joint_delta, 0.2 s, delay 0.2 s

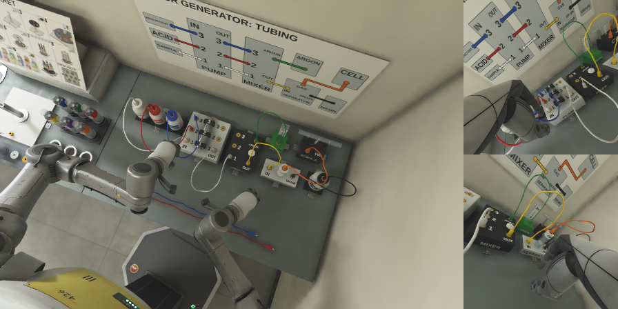R joints 13 28 -59 107 -23 -89 83, 513 -171 102, 14 -16 -98, 92 -34 19, 14, tips 15 29 134, 17 72 136, 7 47 80, -11 44 71. L joints 29 36 -65 129 3 -102 84, 494 123 217, 1 3 -100, -99 -16 -2, 9, tips 16 -33 134, 16 -68 135, 7 -47 80, -11 -43 72. Torso joints 922. Base. Camera 399 -164 1231, 20 12 -97, 50 -87 0

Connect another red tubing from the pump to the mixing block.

R351481586458315580246499t500499500i499500500m500500500r500500499 L500500500500500500500499t500500500i500500500m500500500r500500499 B500500500
